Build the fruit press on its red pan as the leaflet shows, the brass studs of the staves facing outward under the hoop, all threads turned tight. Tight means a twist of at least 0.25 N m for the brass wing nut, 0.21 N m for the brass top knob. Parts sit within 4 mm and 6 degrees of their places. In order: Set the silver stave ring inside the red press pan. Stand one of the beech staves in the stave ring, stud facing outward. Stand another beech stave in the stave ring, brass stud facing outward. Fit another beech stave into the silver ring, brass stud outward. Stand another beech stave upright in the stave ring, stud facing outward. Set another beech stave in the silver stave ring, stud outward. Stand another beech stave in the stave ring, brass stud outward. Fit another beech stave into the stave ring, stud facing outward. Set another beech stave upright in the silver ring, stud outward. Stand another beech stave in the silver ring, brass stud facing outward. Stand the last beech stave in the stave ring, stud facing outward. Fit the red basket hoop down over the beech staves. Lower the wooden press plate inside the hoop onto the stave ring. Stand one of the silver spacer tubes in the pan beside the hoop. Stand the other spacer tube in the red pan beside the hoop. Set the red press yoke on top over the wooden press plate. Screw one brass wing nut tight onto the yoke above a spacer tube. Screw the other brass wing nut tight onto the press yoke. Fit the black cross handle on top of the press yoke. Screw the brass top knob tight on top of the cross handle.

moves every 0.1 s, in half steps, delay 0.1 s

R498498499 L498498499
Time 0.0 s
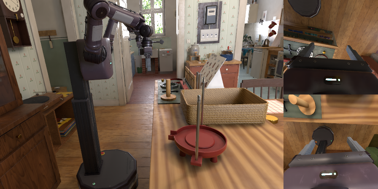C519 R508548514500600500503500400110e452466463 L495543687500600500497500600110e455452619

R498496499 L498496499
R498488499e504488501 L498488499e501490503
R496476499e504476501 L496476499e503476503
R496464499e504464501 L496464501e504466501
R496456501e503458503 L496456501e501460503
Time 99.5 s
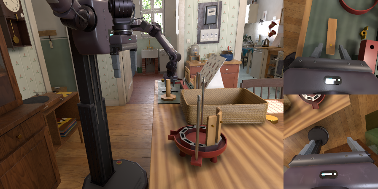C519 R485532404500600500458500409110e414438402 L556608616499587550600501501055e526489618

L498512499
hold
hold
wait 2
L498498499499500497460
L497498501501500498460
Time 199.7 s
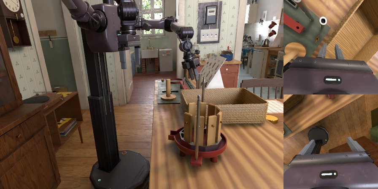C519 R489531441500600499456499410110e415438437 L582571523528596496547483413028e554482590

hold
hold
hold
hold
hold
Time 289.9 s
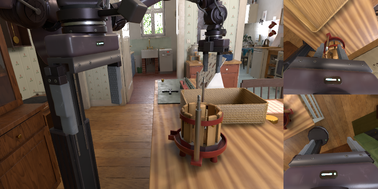C519 R479532317500600500457500410110e407439317 L573542434500600500563500422044e535448494

L535542616501498498500e493542568
L535538616
L534536618e488544557
L534530620e483534553
L531526623500498500500e481530546
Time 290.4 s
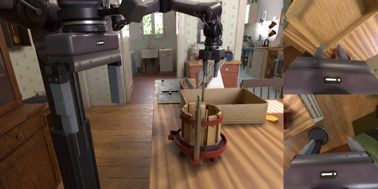C519 R479532318500600500457500410110e407439317 L585555469500600500563500423044e532461518

L526516624e481530542
L521508626
L519500626
L515494624
L510488614
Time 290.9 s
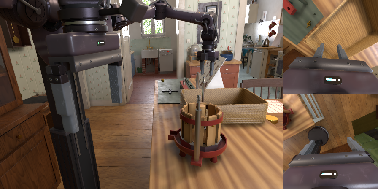C519 R479532318500600500457500410110e407439317 L592559501500600500564500423044e526466528

L507486600
L504488572
L499490544
L497494520
L498496506
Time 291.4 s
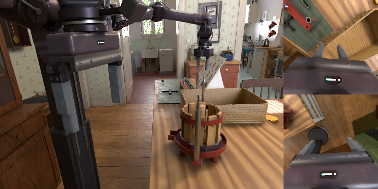C519 R479532318500600500457500410110e407439317 L595556525500600500564500423044e523468532

hold
hold
hold
hold
L495498496
L494498494
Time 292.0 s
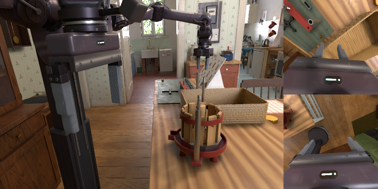C519 R479532318500600500457500410110e407439317 L595556526500600500564500423044e523468532

L496496494
hold
hold
hold
L496498501 B499503500
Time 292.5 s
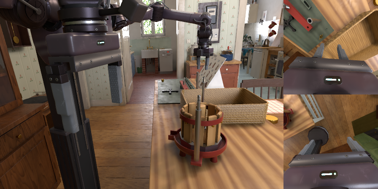C519 R479532318500600500457500410110e407439317 L595556525500600500564500423044e523468532

B495512501
B490526501
B486537501
B484541501
B484539502
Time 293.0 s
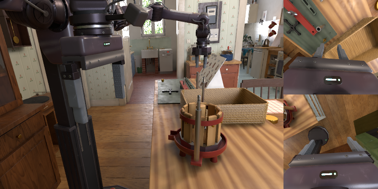C519 R480533330500600500457500410110e408439327 L595555537500600501564500423044e523468543

B487531502
B493518501
hold
hold
hold
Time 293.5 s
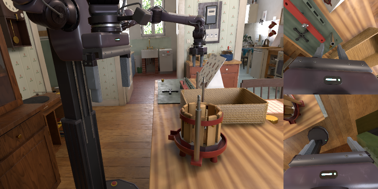C519 R481532344500600499458499409110e410439342 L596556552500600500564500424044e524467559

hold
hold
hold
hold
hold
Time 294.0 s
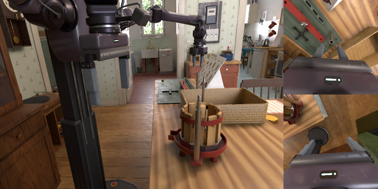C519 R481532344500600500458500409110e410439342 L595556552500600500564500424044e524468558

hold
hold
R496500499 L495512496
L496530499
L498548499e512524491
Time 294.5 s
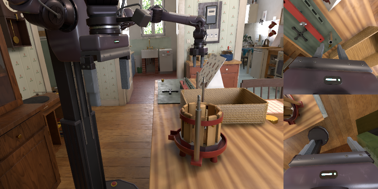C519 R481532343500600500458500409110e410439342 L596558550500600500564500423044e524468558

L499556497e515532486
L497550497e512526491
L499534496
L497516497
hold
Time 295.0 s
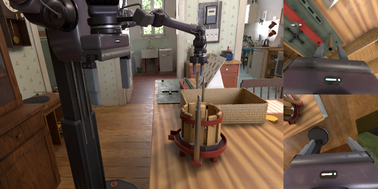C519 R482532344500600500458500409110e410439342 L596571550500600500564500423044e526474556

L496496501
hold
L497498501500500500460
L498498499500500500460
L496498499500500500460
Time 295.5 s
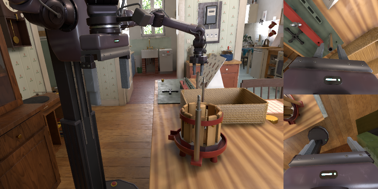C519 R481532344500600500458500409110e410439342 L596571550500600500564500424044e526474556

hold
L496496499500500500461
hold
hold
hold
L496494499
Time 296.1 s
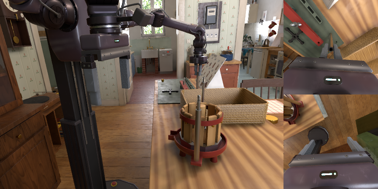C519 R481532344500600500458500409110e410439342 L596571550500600500564500423017e526474556

L496480499
L496462499
L499446497
L501438492
L510440472
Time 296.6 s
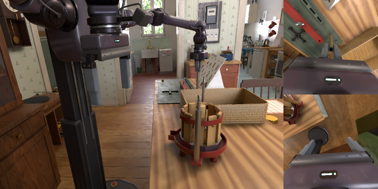C519 R482532344500600500458500409110e410439342 L596563550500600500564500423017e525472557

L520446450
L529442423
L532436405
L525434392e536466434
L517440387e528460433
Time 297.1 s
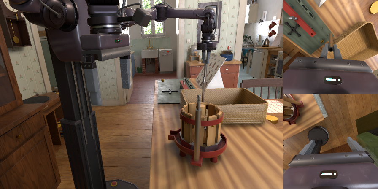C519 R482532343500600500458500409110e410439342 L604545528500600500564500424017e533464545

L501448384501502498500e525462437
L485458380e515464446
L466470382e509464457
L450480385e504468465
L435486390e501472473
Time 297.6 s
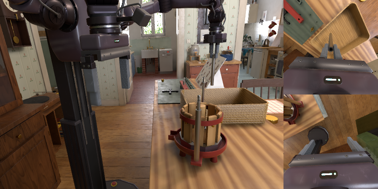C519 R481532343500600500458500409110e410439342 L600536498501600501564500423017e536456535

L427486395497502501500e500478477
L420478402e499472472
L418466407e495462466
L420446414e489448460
L428428421500502500500e482440455
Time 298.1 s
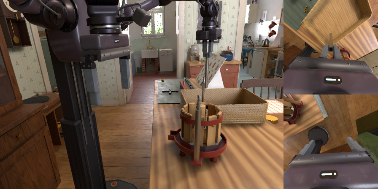C519 R481532343500600500458500409110e410439342 L580530470500600500563500422017e534447529

L438412429e473432450
L446402436e462426444
L456394440e454426439
L461394435e448432431
L471408426500502500500e454446416
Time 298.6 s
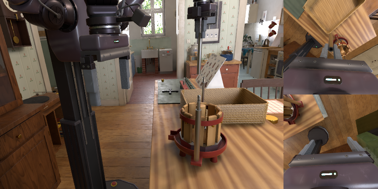C519 R481532343500600500458500409110e410439342 L564504451500600500562500422017e524428517

L481430415e460464403
L495472413e477488405
L503510420e495512418
L507528451e509520450
L503530484498502499500
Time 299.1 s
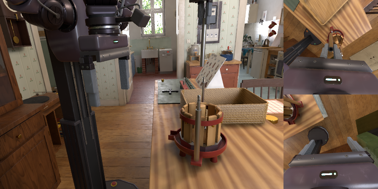C519 R481533343500600500458500409110e410439342 L561495428500600501561501421017e516420493

L501516503
hold
hold
L495498502
hold
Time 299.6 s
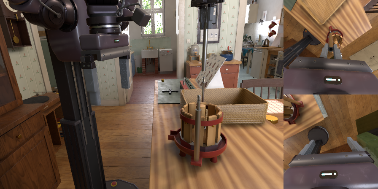C519 R481532344500600500458500409110e410439342 L562498427500600500561500421017e517422492

L499502502
L502510507
L502520511
L502526513
L502524511
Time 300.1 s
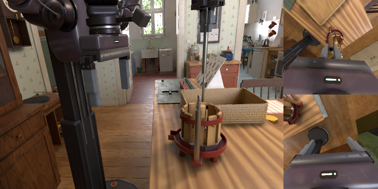C519 R481532343500600500458500409110e410439342 L562502427500600500561500421017e519423493

L500518506
L497510503
L497508503
L497510503
hold
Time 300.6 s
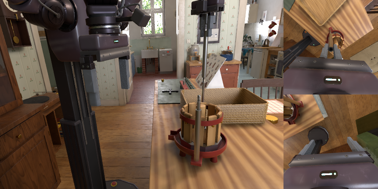C519 R481532343500600500458500409110e410439342 L563505428501600500561500421017e521425494

hold
hold
hold
L499494504
L499478504
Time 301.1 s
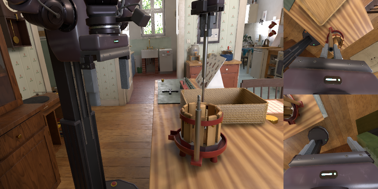C519 R481532343500600500458500409110e410439342 L563505428500600500561500421017e521425493

L499462504
L496460505
L494474504
hold
L499498504
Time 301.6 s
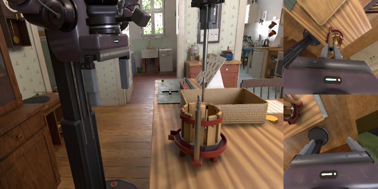C519 R481532343500600500458500409110e410439342 L562498428500600500561500421017e518422493

hold
hold
hold
L495498507
L497498509
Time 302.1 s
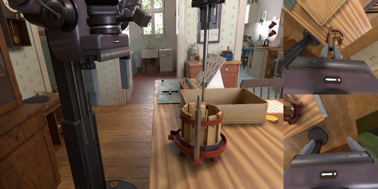C519 R481532343500600500458500409110e410439342 L563499428500600500561500421017e518422493

L499498510
hold
hold
hold
L499510504
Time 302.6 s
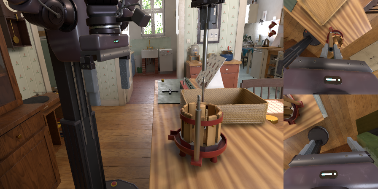C519 R481532343500600500458500409110e410439342 L563499429500600500561500421017e518422493

L497522503
L499526504
L499524504
L499518504
L499512504
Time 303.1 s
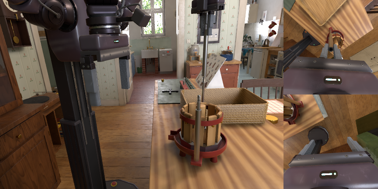C519 R481532343500600500458500409110e410439342 L563505429500600500561500421017e521425494

L499508504
L497508503
hold
hold
hold
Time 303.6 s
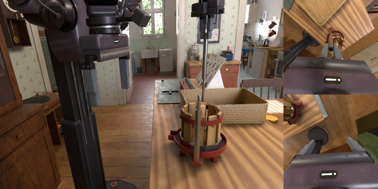C519 R481532343500600500458500409110e410439342 L563507429500600500561500421017e522426495

L498530506
L498558506e520524497
L499544504e513518494
L499512504
hold
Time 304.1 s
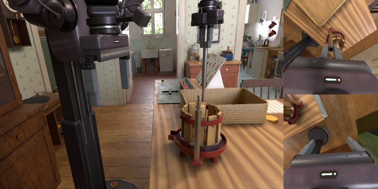C519 R481532343500600500458500409110e410439342 L563516429500600500561500421017e525429495

hold
hold
hold
L499516504
L499536504e525532496
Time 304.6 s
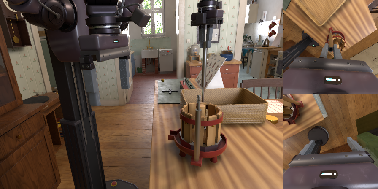C519 R481532343500600500458500409110e410439342 L563516429500600500561500421017e525429495

L501562504
L501582504
L497592503
L497594503e534562489
L497594503
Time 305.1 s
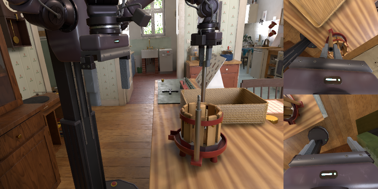C519 R481532343500600500458500409110e410439342 L563537429500600500561500421017e532440495

L499592504
L497584503e522564486
L496574505e519560490
L498554506
L499532504
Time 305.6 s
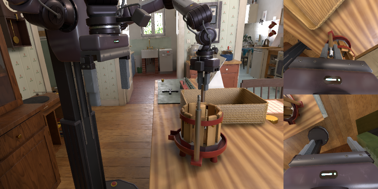C519 R481532343500600500458500409110e410439342 L563561429500600500561500421017e539456493

L499514504
hold
hold
hold
L499506504500500500540
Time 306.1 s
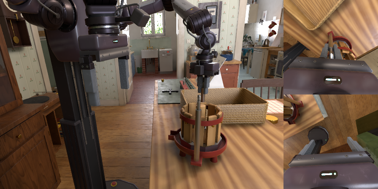C519 R481532343500600500458500409110e410439342 L563563429500600500561500421017e540459492

hold
hold
hold
hold
hold
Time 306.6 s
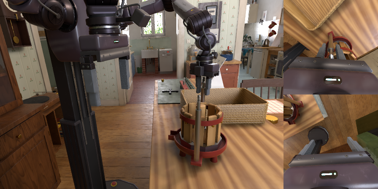C519 R481532343500600500458500409110e410439342 L563565429500600500561500421047e540459492

hold
hold
L497494503
L499482504
L499464504
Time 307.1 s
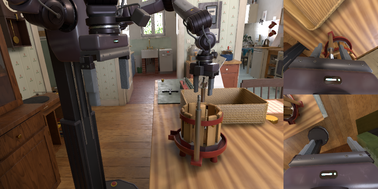C519 R481532343500600500458500409110e410439342 L563564429500600500561500421057e540459492

L499436504
L501414504
L504412512500498500500
L512418526500494500500
L529432555500488500500e489466536
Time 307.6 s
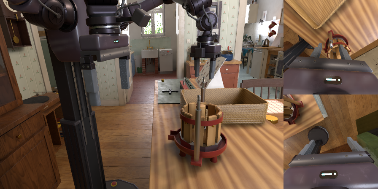C519 R481532343500600500458500409110e410439342 L564544430501600500562499422057e538450496

L546448584500482500500e492474552
L556472605499476502500e499492563
L555494615499474502500e500502566
L549524613500472500500
L541548606500472500500
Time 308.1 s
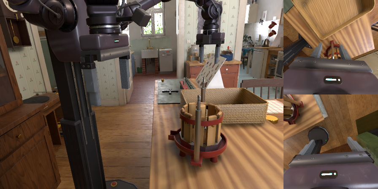C519 R481532343500600500458500409110e410439342 L578536455500600499577500436057e536444513

L533566599502472501500
L530576594503472499500e510560548
L529582591501474498500e510574550
L524584593500476500500
L520578598500478500500e499560540
